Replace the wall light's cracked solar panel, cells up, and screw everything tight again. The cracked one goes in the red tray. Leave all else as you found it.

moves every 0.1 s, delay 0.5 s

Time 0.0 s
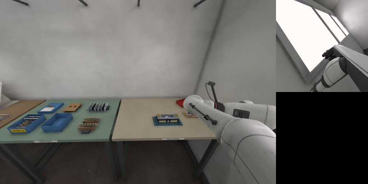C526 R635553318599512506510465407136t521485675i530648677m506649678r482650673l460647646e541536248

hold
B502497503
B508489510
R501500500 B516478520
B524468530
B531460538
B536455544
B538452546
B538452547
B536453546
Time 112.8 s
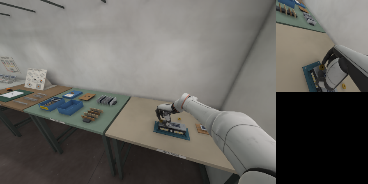C526 R543625381499600503471496596015t525541655i524592657m509562603r486556591l470556583e542536251

R500499499500519499500
R500499499500520499500
R500499500500521499500
R500499500500521499500
R500500500500521499500
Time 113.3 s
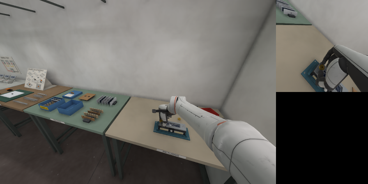C526 R543625380501600504508496600015t525541655i524592657m509562605r486557593l470556584e542537245

R500500499500528499500
R500499499499536499500
R500499500499541499500
R500500500499544499500
R500500500499546499500
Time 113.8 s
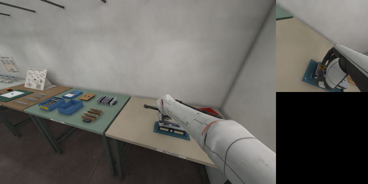C526 R543625380502600504546496589015t525541655i524592657m509562605r486557593l470556584e542536247

R500500500499547499500
R499500500498549500500
R499501500498550500500
R499502500498545500500
R499502499498529500500
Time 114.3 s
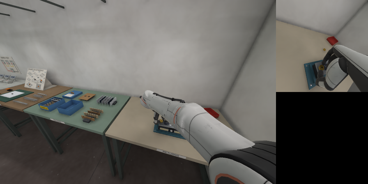C526 R543624380504600502595496531015t525541655i524592657m509562605r486557593l470556584e538538267

hold
hold
R501499499
hold
hold
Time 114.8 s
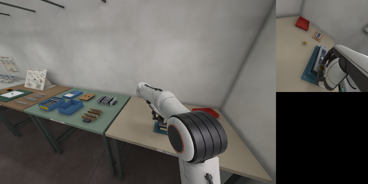C526 R543625380504600498589496454015t525541655i524592657m509562605r486557593l470556584e532547292

R500499498
Rt500505500i501495500
hold
Ri500495500
Rt500498500i500495500
Rt500498499i500499499
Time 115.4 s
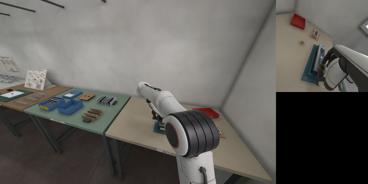C526 R542625380504600497588495453015t525541655i524592657m509562605r486557593l470556584e532548294

Rt500501498i501497498m500500499r500500499l501500499
Rt500505498i501496497m500499495r500500496l501500496
Ri501495498
R500499499500496500500t500506498i500494498m500500495r500500496l501501496
R501499499500489500500m500500495r500500496l501501496
R501499499501476501500t500505499i501494498r500500496
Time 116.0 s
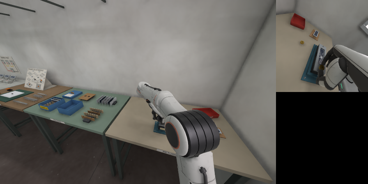C526 R542625379504600497588495453010t525543654i525587656m509562605r486557593l470556584e532547293

R501499499501462501500m500500496r500501496l500501497
R501498498501454500500m500500496r499501496l500501497
R501499499501453500500m500500496r499501496l500501497
R501499499501452500500t501505498m500501496r499501496l500501497
R501499499501452500500
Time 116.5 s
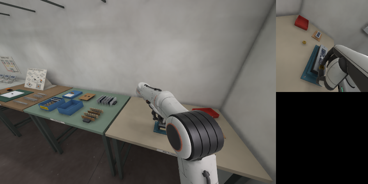C526 R543625379504600498596496471007t524545654i525586656m509561597r486557586l470557578e532545288

R501499499502455501500m500502498r500502498l500501498
R500499499502460501500
R500499499502463501500m500502498r500502499
R500499499501469501500
R501499499501475501500
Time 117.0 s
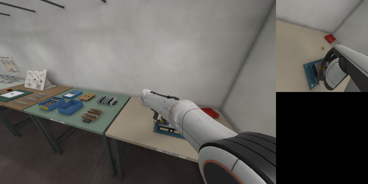C526 R543625380505600500583496556007t525545654i525586656m509562591r486558581l469559573e540537261

R500500499502479501500
R500500499502480501500
R501499499501480500500
R501500498500481500500
R500500499500481501500
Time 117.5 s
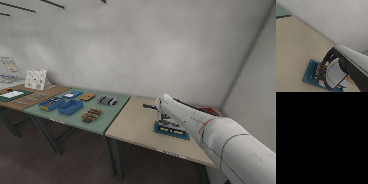C526 R543625380503600502533497594008t525545654i525586656m509564589r486560580l469559572e542536247

R500500499500480501500
R501500499500480501500
R500500499500481501500
R500500499500480501500
R500500499500476501500
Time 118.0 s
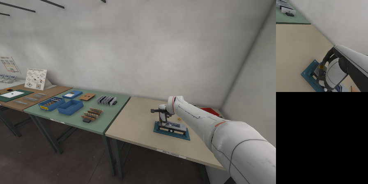C526 R543625380502600504496496600008t525546654i525586656m509564589r486560580l469559572e542537246

R500500500500473502500
R500500500500472502500
R500500500500469501500
R500500499499463501500
R500500499499458501500
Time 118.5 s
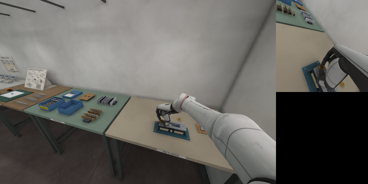C526 R543625381500600504458496591008t525546654i525586656m509564589r486560580l469559572e542536253

R500500500499454501500
R500500500499452501500
R500501499498453501500
R500500499497459500500t500503499i501496498
R500500499497476500500t500501500i500499500
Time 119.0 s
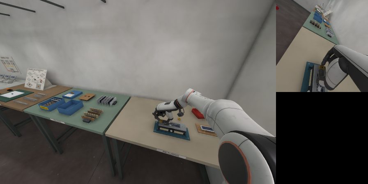C526 R542625381497600504411496546008t525546654i525586656m509564589r486560580l469559572e548539272

R500500499498497500500t500499500i500501500
R501500499499520500500t500499500i500502500
R501500499499537500500t500498500i500502500
R501499498500546500500t500498500i499503500
R501498498501549500500t500496500i499503500
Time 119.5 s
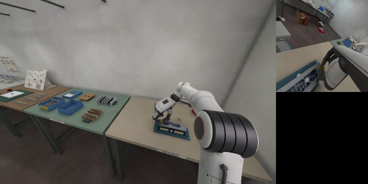C526 R542624381496600501404496473009t525545654i525586656m509564589r486560580l469559572e552548295

R501498498502547500500
R501498499502543500500t500499500i500502500m500498507r500497504l500499502
R501498499502540500500m500499508r500498509l501497507
R501498498502534499500m500499508r500500507l501498505
R500498498502529499500m499500508r500499504l501498508
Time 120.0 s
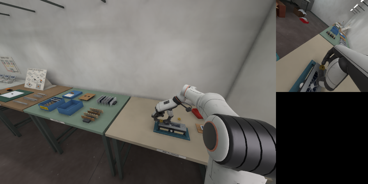C526 R542625381497600500407497537014t524542654i525590656m509564589r486560580l469559572e549540277

R500498499502526499500m499499508r500500503l501499506
R500499499501525499500m500499507
R500499499501523499500m500500503r500500503
R500498499501521499500m500500502r500500503l500500501
R500498499501519499500r500500503
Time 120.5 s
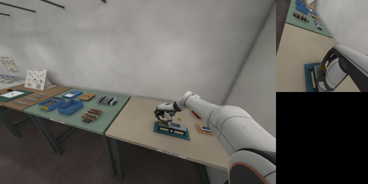C526 R543625381498600503452497587015t524541654i525592656m509563598r486558587l469557579e543536256

R500499499501519499500r500500503l500500501
R500499500501520499500
R499499500500520499500
R499499499500520500500
R500499499500520500500
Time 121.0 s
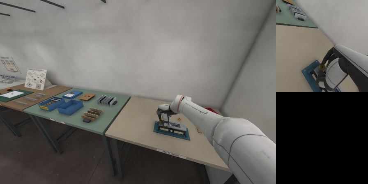C526 R543625380500600504492496600015t524541654i525592657m509562605r486558592l470556584e541536247

R500499499500521499500
R500499500500521499500
R500499500500527499500
R500499500500535499500
R499499500499540499500
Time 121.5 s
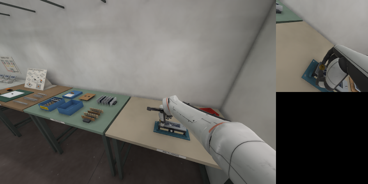C526 R543625380501600504529496596015t524541654i525592657m509562605r486557594l470556585e542537245

R499500500499543499500
R499501500499546499500
R499501500499547499500
R499500500498548500500
R499501500498548500500
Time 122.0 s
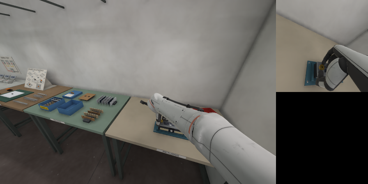C526 R543625380503600503576496564015t524541654i525592657m509562605r486557594l470556585e541536256

R499501499498547500500
R499502499498533500500
R500501500499514501500
R500500499
hold
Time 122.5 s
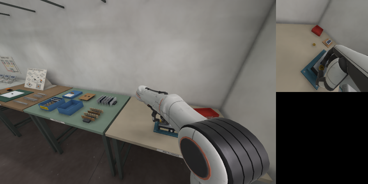C526 R543624380504600500598496480015t524541654i525592657m509562605r486557594l470556585e533543284

hold
hold
Rt500504500i500495500
Rt500505500
Ri500495500
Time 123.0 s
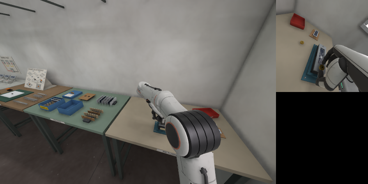C526 R542625379503600498588496453015t524541654i525592657m509562605r486557594l470556585e532547293

Ri501495500
Rt500497500i500499499
Rt500500499i500497498m500500499r500500498l501500499
Rt501503498i501496497m500500495r500500496l501500496
Ri501494497r500500496
Ri501495498m500500495r500500496l501501496
Rt500505499i501494498m500500495r499500496l501501496
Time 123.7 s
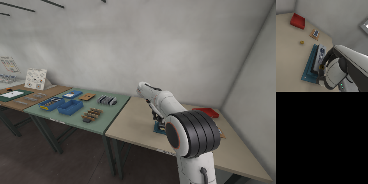C526 R542625379503600498588496453010t524543654i525588657m509562605r486557594l470556585e532547293

R501499499500497500500r499500496
R501499499500490500500m500500496r500501496l500501497
R501499499500479500500m500500496r500501496l500501497
R501499499500465500500m500500496r500501496l500501497
R501499499501455500500m500500496r500501496l500501497
R501498499501452500500m500501497l500501497
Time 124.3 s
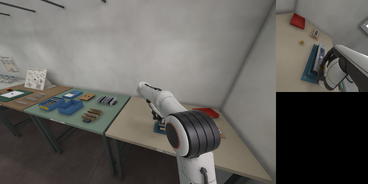C526 R542625379503600498590496456007t525545654i526586656m509562597r486557586l470557578e532547293

R501498499501452500500m500501497r499502498
R501499499501453500500
R501499499502454501500m500502499r499502499
R500499499502458501500
R500499499502464501500
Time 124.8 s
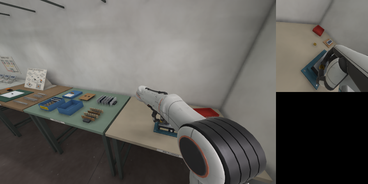C526 R543625380505600499598496519007t525545654i525586656m509562591r486559581l469559574e536539273

R500499499501467501500
R500499499501473501500
R500499499502478501500
R501499499502480500500
R501500499501481500500
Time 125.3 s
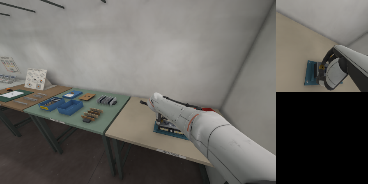C526 R543625380503600502553496584008t524546654i525586656m509564589r485560580l469559573e542536250

R500500499500481501500
R500500499500481501500
R500500499500481501500
R500500499500480501500
R500500500500480501500
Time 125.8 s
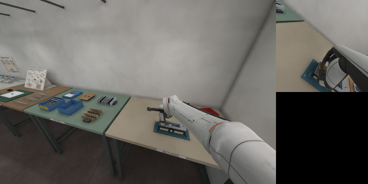C526 R543625380502600504512496599008t524546654i525587656m509564589r485560580l469559573e542537245

R500500499500480501500
R500500499500477501500
R500500500500474501500
R500500500500473502500
R500500500500470502500
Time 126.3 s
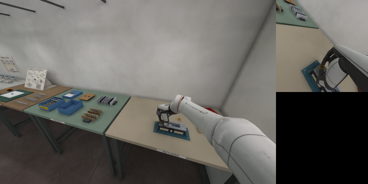C526 R543625380501600504475496597008t524546654i525586656m509564589r485560580l469559573e541536249

R500500500499464501500
R499500500499459500500
R499500499499455501500
R499500499498453501500
R500500499498453501500
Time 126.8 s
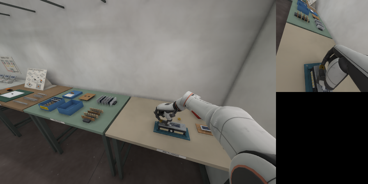C526 R542625381498600505427495568008t524546654i525586656m509564589r485560580l469559572e544537261

R500500499498456500500t501504499i501495498r500501499
R500500499497472500500t500501500i500498500
R500500499497492500500t500499500i500501500r500499500
R501500499498516500500t500499500r500499500
R501500498499535500500t500498499i500502499
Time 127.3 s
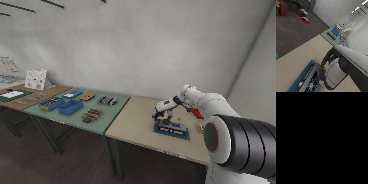C526 R542624381496600503400496497008t524546654i525586656m509564589r485560580l469559572e551544287

R501499498500544500500t500498500i500503500
R501499499501548500500t500497500i499504500
R502498499501548500500
R501498498502545500500t500499500m500498505r500499502l501498503
R501498498502541499500i500501500m500499508r500498509l501497508
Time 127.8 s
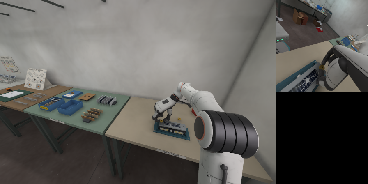C526 R542625381496600500400496506012t524543654i525588656m509564589r486560580l469559572e552545289

R501498498502535499500m500499508l500499506
R501498498502529499500m500500509r500499504l500499503
R500499499502526499500t500500501m500499507r500500503l500500502
R500499499501526499500m500499506r500500503l501500502
R500498499501523499500m500500503r500500503l501500502
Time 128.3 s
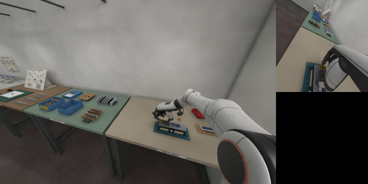C526 R542625381497600502432497573015t524541654i524592656m509563594r486559583l469557576e545537263

R500498499501521499500m500500502r500500503l501500502
R500498499501520499500r500500503l500500502
R500499499501519499500l500500503
R500499500501519499500r500499501
R500499500501520499500l501499501
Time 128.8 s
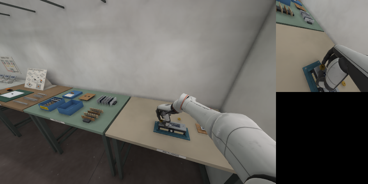C526 R543625380499600503475497597015t524541655i525592656m509562604r486558591l469556581e542536249

R499498499500520499500l501499501
R499499499500520499500
R500499500500520499500
R500499500500521500500
R500499500500526500500
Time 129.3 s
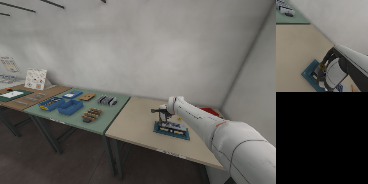C526 R543625380501600504513496599015t524541655i525592656m509562605r486557594l469556584e542537245

R500499500500533499500
R500499500500539499500
R499499500499543499500
R499500500499545499500
R499500500499547499500
